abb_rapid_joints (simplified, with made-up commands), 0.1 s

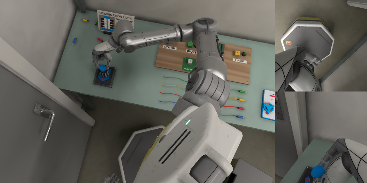R joints 15 59 -31 119 68 -49 29, 529 -244 899, -21 44 -87, 93 37 -4, 17, tips 14 25 134, 16 68 135, 7 49 67, -11 46 60. L joints -23 34 -15 89 -95 78 -108, 216 181 728, -13 -99 2, 16 0 99, 104, tips 9 10 133, 25 -112 135, 6 -113 135, -11 -113 131. Torso joints 795. Base. Camera 162 35 1920, 14 -25 -96, -85 -52 1
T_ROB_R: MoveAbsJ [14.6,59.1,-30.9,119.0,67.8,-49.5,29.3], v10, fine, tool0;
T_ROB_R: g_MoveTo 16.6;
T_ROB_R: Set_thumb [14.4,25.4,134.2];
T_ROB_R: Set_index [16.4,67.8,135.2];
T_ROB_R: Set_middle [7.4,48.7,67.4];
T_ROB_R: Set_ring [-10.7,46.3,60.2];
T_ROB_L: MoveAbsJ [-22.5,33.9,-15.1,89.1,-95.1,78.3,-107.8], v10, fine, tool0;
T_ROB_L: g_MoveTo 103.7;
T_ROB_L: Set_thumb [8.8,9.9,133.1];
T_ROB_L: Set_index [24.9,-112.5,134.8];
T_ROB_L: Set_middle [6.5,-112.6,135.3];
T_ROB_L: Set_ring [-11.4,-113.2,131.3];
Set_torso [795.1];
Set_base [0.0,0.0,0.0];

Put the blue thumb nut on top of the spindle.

T_ROB_R: MoveAbsJ [10.3,56.8,-29.0,122.1,55.5,-50.1,42.0], v200, fine, tool0;
T_ROB_R: g_MoveTo 1.1;
T_ROB_R: Set_thumb [16.5,43.7,130.1];
T_ROB_R: Set_index [19.4,51.1,130.3];
T_ROB_R: Set_ring [-10.7,46.3,60.1];
T_ROB_L: Set_middle [6.5,-112.5,135.3];
Set_base [-0.1,0.0,0.0];
